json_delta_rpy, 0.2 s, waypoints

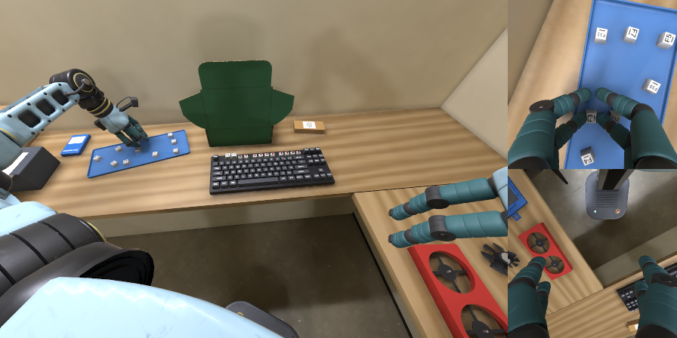R 284 -151 1255, 0 0 -100, 0 100 0, 112, tips 19 -66 131, 19 66 131, -19 66 131, -19 -66 131. L 421 601 1025, 26 -18 -95, -58 -82 0, 4, tips 19 11 130, 19 -9 129, -19 -14 130, -19 12 130. Base. Camera 123 34 1475, 58 27 -77, 42 -91 0

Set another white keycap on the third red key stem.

{"right": {"rotation": {"roll": 0.1, "pitch": 0.0, "yaw": 0.0}, "thumb": {"thumb_x": 0.0, "thumb_y": 0.1, "thumb_z": 0.0}, "index": {"index_x": 0.0, "index_y": -0.1, "index_z": 0.0}, "middle": {"middle_x": 0.0, "middle_y": -0.1, "middle_z": 0.0}, "ring": {"ring_x": 0.0, "ring_y": 0.1, "ring_z": 0.0}}, "left": {"position": {"x": -0.4, "y": 0.4, "z": 8.8}, "grip": 0.03, "thumb": {"thumb_x": 0.0, "thumb_y": 0.1, "thumb_z": -0.7}, "index": {"index_x": 0.0, "index_y": -0.3, "index_z": -0.1}, "middle": {"middle_x": 0.0, "middle_y": 5.0, "middle_z": -1.4}, "ring": {"ring_x": 0.0, "ring_y": -4.1, "ring_z": -1.2}}, "base": {"forward": 0.1, "left": 0.1, "turn_left": 0.0}}
